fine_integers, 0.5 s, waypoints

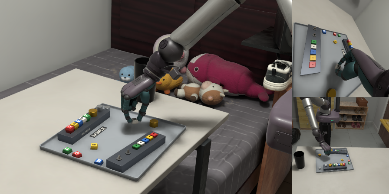R 580 47 54, 0 1 -100, 57 82 0, 7, tips 15 31 124, 15 61 125, 7 44 71, -10 40 63, -21 39 57. Base. Camera -109 1058 675, 49 -77 -41, -83 -56 5
58042,4737,5365,-9399,-29935,-89,655,1490,3087,12404,1540,6132,12528,672,4351,7119,-963,4017,6349,-2086,3942,5729,0,0,0

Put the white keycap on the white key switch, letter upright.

52335,10578,6655,-19087,-24937,-1,245,1494,3398,12433,1575,5790,12559,664,4339,7153,-971,4026,6373,-2053,3942,5770,-83,31,0
